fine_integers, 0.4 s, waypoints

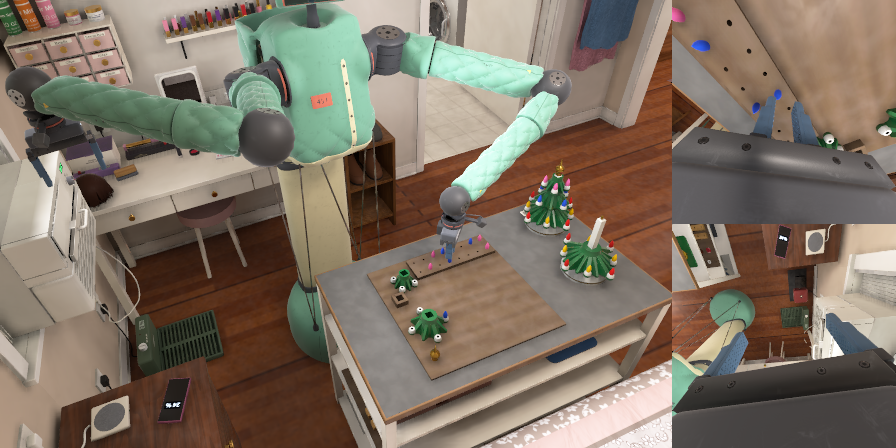R 289 -751 1394, 0 0 -100, 0 -100 0, 110. L 572 162 874, 1 0 -100, 61 -79 0, 24. Base. Camera 1425 -605 1977, -70 31 -65, 47 88 -9
28898,-75119,139393,-31400,-2,21,11000,57192,16219,87369,29715,10149,96,2373,0,0,0

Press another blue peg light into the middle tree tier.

29016,-75143,139347,-31408,-3,33,11000,56531,16811,86456,29774,10063,-52,2373,-9,4,2
